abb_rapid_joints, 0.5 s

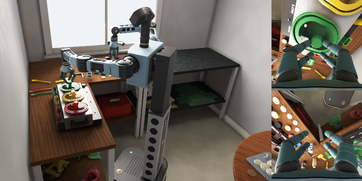R joints 125 67 -119 117 -77 88 124, 418 -282 279, 0 0 -100, -21 98 0, 40, tips 19 -28 131, 19 28 131, -19 28 131, -19 -28 131. L joints 85 7 -93 42 -90 84 105, 610 89 162, 0 0 -100, 35 94 0, 27, tips 18 22 131, 19 -21 131, -19 -15 130, -19 16 129. Torso joints 753. Base. Camera -447 1372 1013, 32 -81 -49, -92 -40 6
T_ROB_R: MoveAbsJ [125.4,67.4,-118.9,116.9,-76.8,88.0,123.9], vmax, fine, tool0;
T_ROB_R: g_MoveTo 40.5;
T_ROB_R: Set_thumb [18.9,-28.4,131.4];
T_ROB_R: Set_index [18.6,28.3,131.2];
T_ROB_R: Set_middle [-18.6,27.9,130.9];
T_ROB_R: Set_ring [-18.6,-27.8,130.9];
T_ROB_L: MoveAbsJ [85.2,7.3,-93.2,42.5,-90.3,83.6,104.7], vmax, fine, tool0;
T_ROB_L: g_MoveTo 26.7;
T_ROB_L: Set_thumb [18.5,21.6,130.6];
T_ROB_L: Set_index [18.6,-21.3,131.0];
T_ROB_L: Set_middle [-18.6,-15.5,129.5];
T_ROB_L: Set_ring [-18.6,16.1,129.5];
Set_torso [753.4];
Set_base [0.0,0.0,0.0];

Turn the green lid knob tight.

T_ROB_R: g_MoveTo 40.2;
T_ROB_R: Set_thumb [19.0,-28.3,131.4];
T_ROB_R: Set_index [18.6,28.5,131.4];
T_ROB_R: Set_middle [-18.6,28.1,130.7];
T_ROB_R: Set_ring [-18.6,-28.2,131.0];
T_ROB_L: MoveAbsJ [85.0,7.1,-93.3,42.6,-90.3,83.6,96.1], vmax, fine, tool0;
T_ROB_L: g_MoveTo 9.1;
T_ROB_L: Set_thumb [18.4,-14.9,109.7];
T_ROB_L: Set_index [18.6,29.1,93.0];
T_ROB_L: Set_middle [-18.6,26.6,99.0];
T_ROB_L: Set_ring [-18.6,-28.1,98.1];
